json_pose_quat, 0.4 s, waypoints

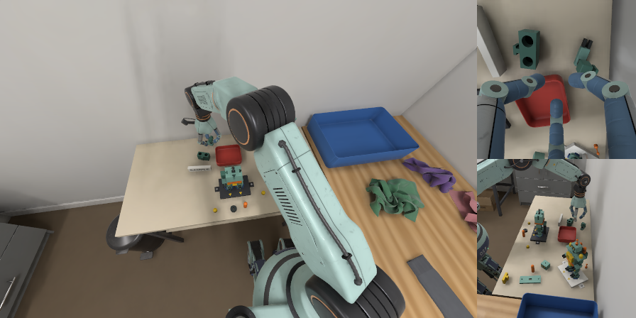R 538 317 94, -1 0 -100, 79 -61 -1, 35, tips 0 -25 146, 22 13 147, -22 13 146. Base. Camera 43 206 705, 53 -3 -85, -6 -100 0
{"arm": {"position": [0.538, 0.317, 0.094], "rotation": [0.002, -0.896, -0.443, 0.003], "gripper": 0.035, "thumb": [0.000, -0.025, 0.146], "index": [0.022, 0.013, 0.147], "middle": [-0.022, 0.013, 0.146]}, "base": [0.000, 0.000, 0.000]}

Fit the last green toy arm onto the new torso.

{"arm": {"position": [0.572, 0.325, 0.076], "rotation": [-0.001, -0.834, -0.552, 0.001]}}
